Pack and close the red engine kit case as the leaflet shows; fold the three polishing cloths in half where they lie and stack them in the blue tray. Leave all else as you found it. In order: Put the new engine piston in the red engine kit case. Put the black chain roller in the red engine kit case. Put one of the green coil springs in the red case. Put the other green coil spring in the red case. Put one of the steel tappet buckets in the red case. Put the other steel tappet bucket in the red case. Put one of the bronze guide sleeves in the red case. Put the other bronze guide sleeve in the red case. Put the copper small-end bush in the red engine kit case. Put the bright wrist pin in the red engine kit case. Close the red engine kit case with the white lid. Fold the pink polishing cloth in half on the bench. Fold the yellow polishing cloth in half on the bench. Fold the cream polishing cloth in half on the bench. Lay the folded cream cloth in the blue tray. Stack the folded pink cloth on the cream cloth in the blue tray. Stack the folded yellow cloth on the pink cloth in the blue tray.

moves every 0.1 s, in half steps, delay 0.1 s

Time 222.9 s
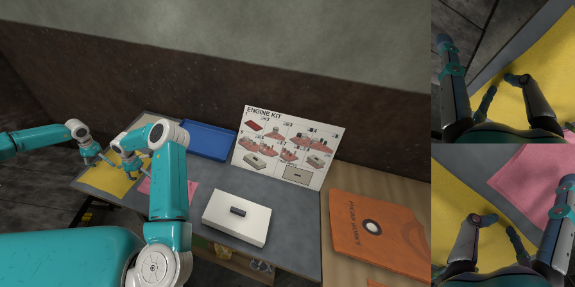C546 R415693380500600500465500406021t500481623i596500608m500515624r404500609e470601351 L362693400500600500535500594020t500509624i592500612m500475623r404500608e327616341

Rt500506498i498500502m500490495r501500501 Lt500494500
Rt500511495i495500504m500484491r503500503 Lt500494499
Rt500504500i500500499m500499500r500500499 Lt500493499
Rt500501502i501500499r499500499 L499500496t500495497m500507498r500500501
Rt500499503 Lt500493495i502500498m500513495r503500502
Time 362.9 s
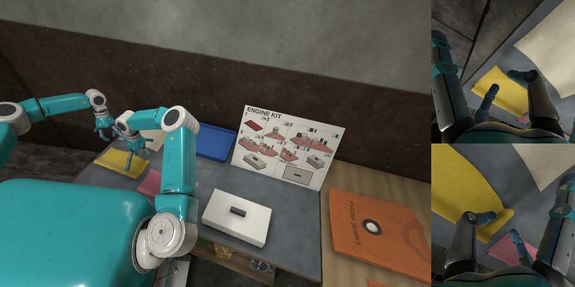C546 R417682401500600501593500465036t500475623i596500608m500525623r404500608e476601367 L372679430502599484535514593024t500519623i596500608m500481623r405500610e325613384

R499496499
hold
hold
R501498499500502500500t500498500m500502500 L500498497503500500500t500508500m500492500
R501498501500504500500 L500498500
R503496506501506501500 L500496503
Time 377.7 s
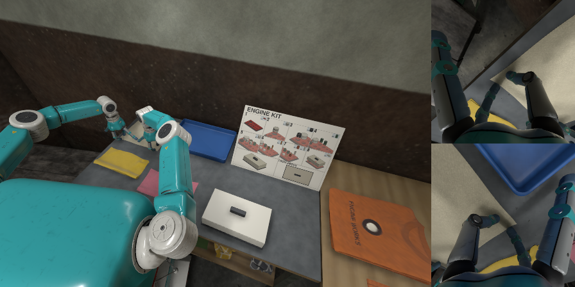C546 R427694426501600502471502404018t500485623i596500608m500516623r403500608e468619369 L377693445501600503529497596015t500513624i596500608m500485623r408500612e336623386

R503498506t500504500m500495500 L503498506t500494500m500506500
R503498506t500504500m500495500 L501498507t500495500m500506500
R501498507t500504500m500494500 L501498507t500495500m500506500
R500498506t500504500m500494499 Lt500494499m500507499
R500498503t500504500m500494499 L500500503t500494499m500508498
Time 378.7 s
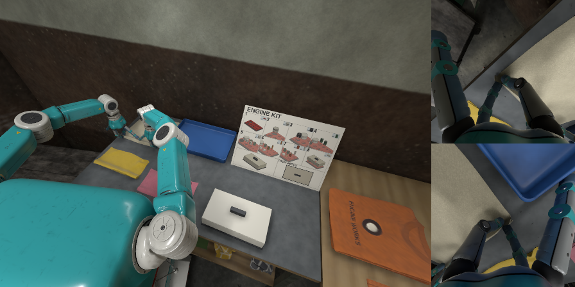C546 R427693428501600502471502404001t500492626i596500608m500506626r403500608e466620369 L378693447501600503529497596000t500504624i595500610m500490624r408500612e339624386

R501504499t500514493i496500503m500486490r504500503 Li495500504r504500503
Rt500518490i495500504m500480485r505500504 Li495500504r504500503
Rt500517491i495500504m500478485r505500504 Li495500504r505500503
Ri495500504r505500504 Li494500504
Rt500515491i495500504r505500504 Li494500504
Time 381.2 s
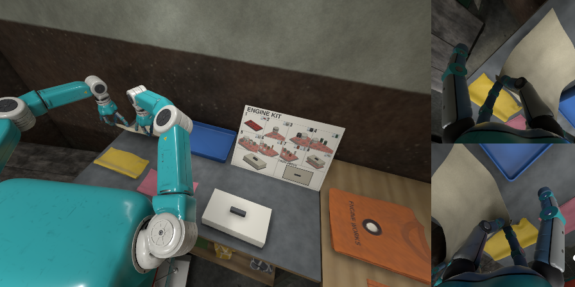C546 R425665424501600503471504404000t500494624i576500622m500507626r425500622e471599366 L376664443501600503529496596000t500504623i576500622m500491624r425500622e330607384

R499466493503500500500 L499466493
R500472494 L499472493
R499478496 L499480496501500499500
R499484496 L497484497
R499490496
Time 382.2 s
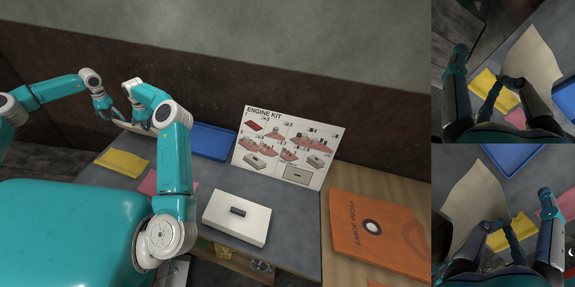C546 R425657423501600505471505404000t500494624i576500622m500507626r425500622e472595365 L376657441502600505529495596000t500504623i576500622m500491624r425500622e329603383

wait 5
R500496497
R500496494 L499496496
R497496489 L496496490
R495496486 L495496486
R492496480 L493496479e484488496
R490496473 L490496473497500500500
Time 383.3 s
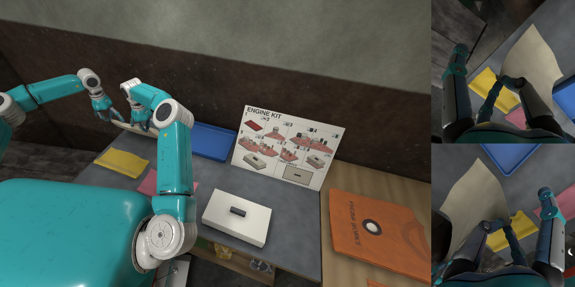C546 R424657420502600505471505404000t500494624i576500622m500507626r425500622e473593365 L375657439502600505529495596000t500504623i576500622m500491624r425500622e326602382

R489496469497500500500 L489496469
R488498467 L488496467
R490508473 L489508474499500501500
R495522483499500501500 L493520482497500500500
R499534496 L499530493497500500500
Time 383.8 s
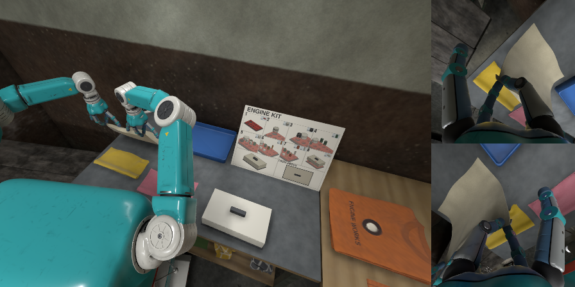C546 R421659413501600503471503404000t500494624i576500622m500507626r425500622e475591364 L372659432501600503529497596000t500504623i576500622m500491624r425500622e319601380

R501538501497500500500 L501536501499500501500
R503536506497500500500 L501538504497500503500
R504536507499500501500 L503536506
R503538509499500501500 L503536509497500500500
R506536511499500501500 L506534511
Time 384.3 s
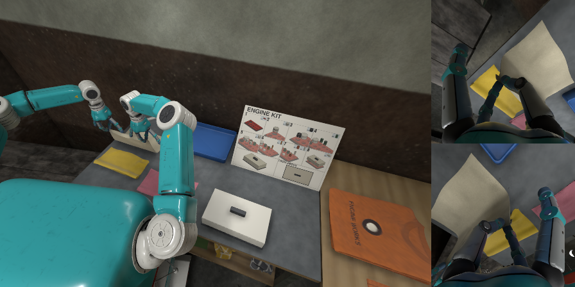C546 R422670415500600501471501404000t500494624i576500622m500507626r425500622e474598366 L372670433500600500529500596000t500504623i576500622m500491624r425500622e322607382

R508528520 L507528518
R512520527 L510522524
R512518530501500499500 L512518530503500500500
R514516531 L514516531
R515516533504500499500 L514516531503500500500
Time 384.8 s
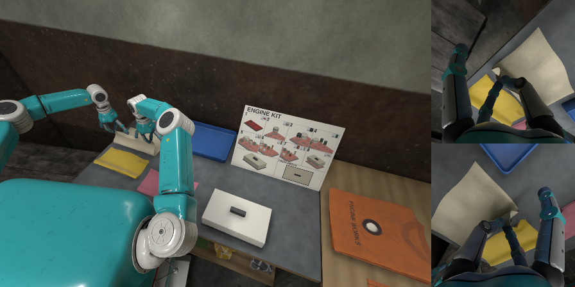C546 R425677422500600501471501404000t500494624i576500622m500507626r425500622e471606368 L375677441500600501529499596000t500504623i576500622m500491624r425500622e330613385

R515514533 L514514531504500499500
R514514531506500497500 L514514531507500499500
R512514533510500496500 L512514530510500496500
R512512533510500496500 L512514530510500496500
R514512531510500496500 L511514531510500496500
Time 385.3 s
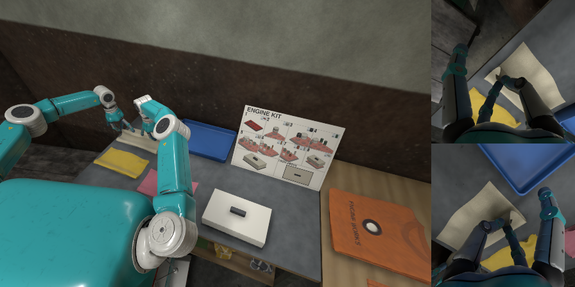C546 R429681432503600507471508405000t500494624i576500622m500507626r425500622e467613369 L379681450503600507529493595000t500504623i576500622m500491624r425500622e338618386

R511516528510500496500 L511516528511500497500
R511520526509500497500 L510518524511500497500
R507520518509500497500 L505518517509500497500
R506518511509500497500 L504518510506500497500
R504514507 L503514506504500499500
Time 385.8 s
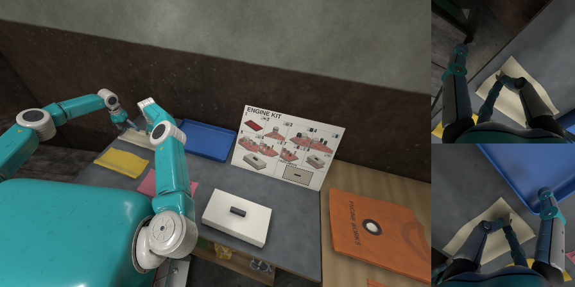C546 R431687438506599515472516405000t500494624i576500622m500507626r425500622e464618369 L381687456505599514528485595000t500504624i576500622m500491624r425500622e342622386

R503510506504500499500 L503508506504500499500
R500504503 L501504504
R500500500 L500502500
hold
hold
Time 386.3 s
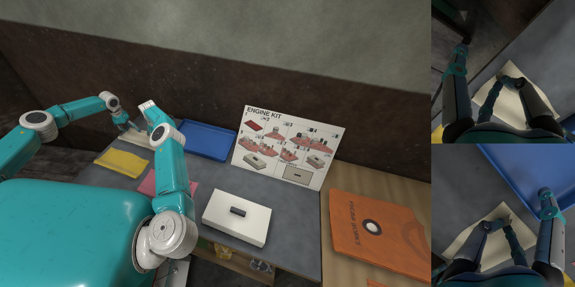C546 R431689439506598517472518406000t500494624i576500622m500507626r425500622e463620368 L382689457506599516528483594000t500504624i576500622m500491624r425500622e343624386

hold
Rt500513492i502500499m500480487r498500499 Lt500489493i502500499m500518489r498500499
R500498500t500503496i510500495m500492493r490500495 L500496500t500499497i510500495m500507494r491500495
R503498503t500491498i516500490m500506496r488500494 L503496503501500499500t500510499i515500491m500495498r485500492
R503498503504500499500t500487499i515500490m500511497r486500491 L504498504504500499500t500514500i514500491m500490499r483500490
R501496504506500497500t500486500i511500492m500513498r490500493 L503498506506500497500t500515501i510500493m500488501r487500491
R503496506506500497500t500492501i508500494m500510501 L501496504506500497500t500508500i509500493m500492501
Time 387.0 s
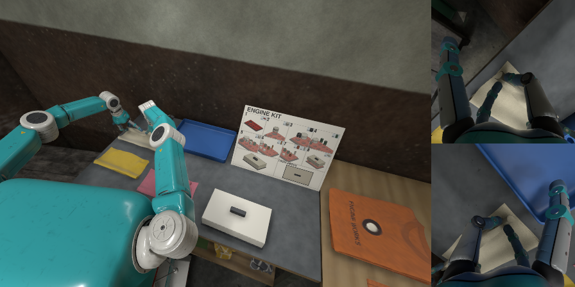C546 R432689440507598519472520406018t500483623i591500612m500514622r411500615e463620368 L382689458507598518528480594019t500517623i591500613m500485623r408500612e343624386

R504496507506500497500t500498501i504500497m500505501r495500496 L503496506506500497500t500502500
R506496509506500497500i503500498m500501501 L504498510507500499500i503500497r497500497
R506498511507500499500t500501500r497500497 L506498511507500499500r497500497
R504500513509500497500r497500497 L506498511507500499500r497500497
R506498511509500497500r497500497 L506498511509500497500r498500498
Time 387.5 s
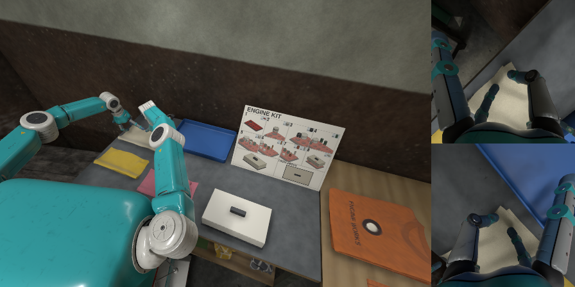C546 R433689444509596525473526407024t500481623i597500608m500519623r408500612e463621368 L383689461509597524528474593024t500519623i596500609m500481623r406500611e344624386

R506498511509500497500r497500497 L504498513509500497500
R504496513509502497500r494500495 L503496511507500496500
R504496510506502497500 L506496511507500496500r498500498
R503498509506500497500r497500497 L504496510507500499500
R504498507506500497500r498500498 L504496507507500499500
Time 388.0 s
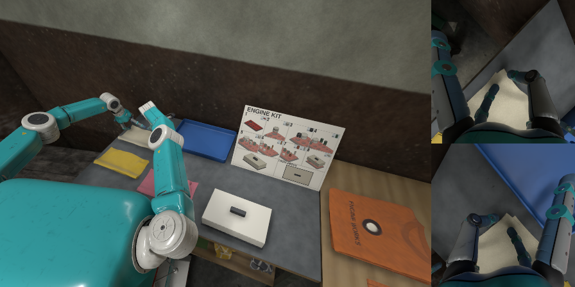C546 R434689447512594531473533410024t500481623i596500608m500519623r404500609e462622368 L385689465511595531527467591024t500519623i596500608m500481623r408500612e344625386

R503494503 L503492503r498500498
R501490501r497500497 L500490500
R500484497 L499484499r496500496
R497480494499500501500 L499480496497500500500
R497472491496500501500r498500498 L496474490496500501500
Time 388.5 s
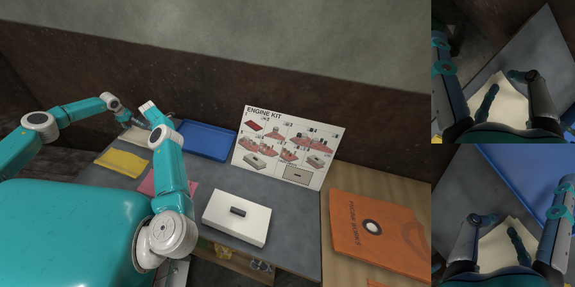C546 R435687448512594532473534410024t500481623i596500608m500519623r406500610e462620368 L385687465512594532527466590024t500519623i596500608m500481623r408500612e344624386

R495470486494498503500 L495470486494500503500
R495470483493498504500 L495470483491500503500
R495472483491500503500 L496472482491500503500
R493476484493500501500r498500498 L495478486494500503500
R495482486496500501500 L493484487494500503500
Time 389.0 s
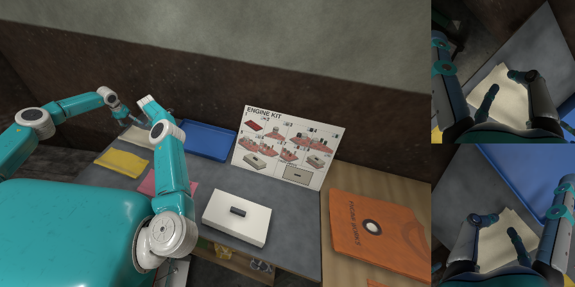C546 R433680444510596525473527408024t500481623i596500608m500519623r407500611e464615368 L383680462510596526527472592024t500519623i596500608m500481623r408500612e342619386

R499490490 L499488490
R500494494499500501500r498500498 L500492494
hold
hold
Rr498500498
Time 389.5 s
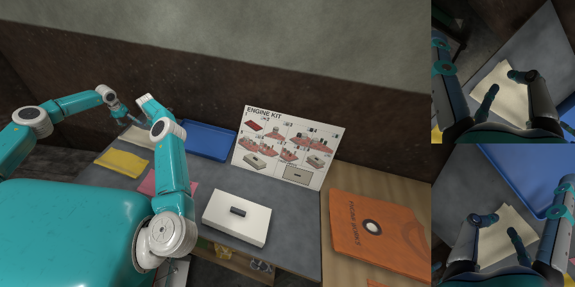C546 R433679443509597524472526407024t500481623i596500608m500519623r408500613e465614368 L383679461509597524528474593024t500519623i596500608m500481623r408500612e341619386

hold
Rr496500496
R499496496 L500496497
R497496494499500501500 L500496494499500501500
R496496490497500500500 L499496487497498500500
R493498484496498501500 L499498482496498501500
R486498477494496503500 L499500476493498501500
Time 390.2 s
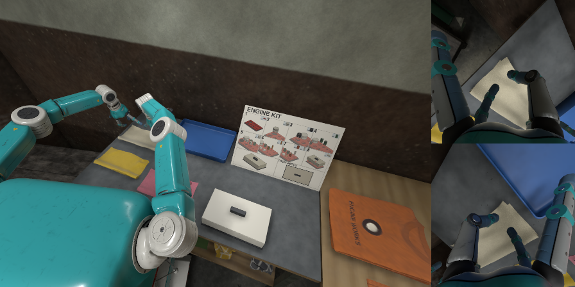C546 R432679441509597522473524407024t500481623i596500608m500519623r408500612e465613368 L383679458508597522527476593024t500519623i596500608m500481623r408500612e340618386

R486498472491496503500 L500500469491496503500
R483500466489496503500 L500500460489494503500
R479502462487494504500 L499500456487494504500
R478506457487494504500 L498504455487494504500
R478508457487494504500e503490497 L496508453487494504500
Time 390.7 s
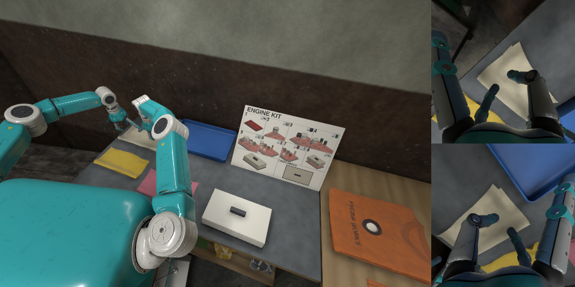C546 R427681432505599513477513404024t500481623i596500608m500519623r408500612e468610368 L383681448504599513523487596024t500519623i596500608m500481623r408500612e336616386

R478512460486494505500 L495514455486494503500
R482516464487494504500 L495518460486494503500
R488522473490494504500 L496520473490496504500
R493522484 L497520483494498503500
R496518490497500500500 L500518489
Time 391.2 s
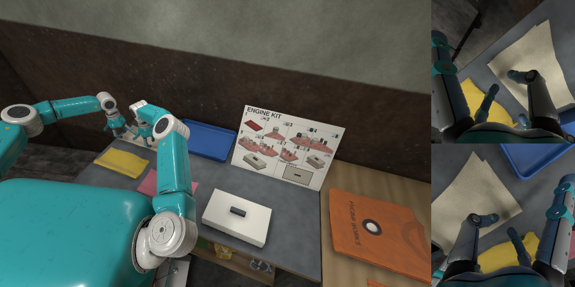C546 R423686424500600503481503402024t500481623i596500608m500519623r408500612e468612369 L381686439501600503519497598024t500519623i596500608m500481623r408500612e333617386

R499512496499500499500 L500514494
R500506497 L500508497
R500504497
hold
hold
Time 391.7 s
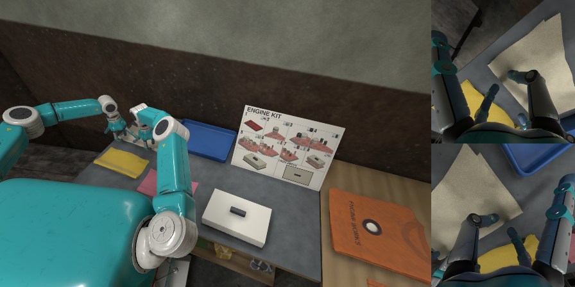C546 R422689423501600503481503402024t500481623i596500608m500519623r408500612e467613369 L381688439501600502519497598024t500519623i596500608m500481623r408500612e333618386

L500498500
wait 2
L500496497
hold
R500498500 L499498499
R500502500 L499500499
R500504497 L499504499
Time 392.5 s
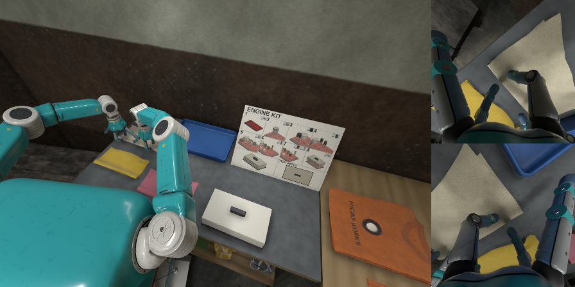C546 R422689423501600502481503402024t500481623i596500608m500519623r408500612e467614369 L381689439501600502519497598024t500519623i596500608m500481623r408500612e333619386

R501506499 L500506497
R501506499 L500506497
R499508499 L500506497
R499506499 L500504497
R500506500 L500504497
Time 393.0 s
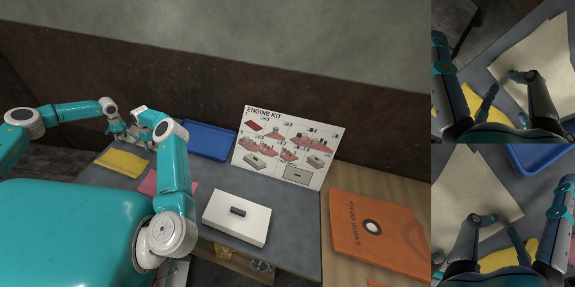C546 R422692423501600502481503402024t500481623i596500608m500519623r408500612e467615369 L381691439501600502519497598024t500519623i596500608m500481623r408500612e333620386

R501504499 L500504497
R500502497 L499502499
R499500499 L500500500
R499500499 L501500499
R500500497 L500500497
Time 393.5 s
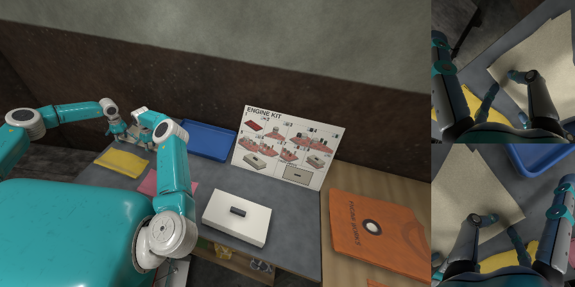C546 R422693423501600503481503402024t500481623i596500608m500519623r408500612e466616369 L381693439501600502519497598024t500519623i596500608m500481623r408500612e334621386

R500500497
L499498499
hold
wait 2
R501498501t500505500m500494500 L501498501t500495500m500504500
R501498504 L501498504
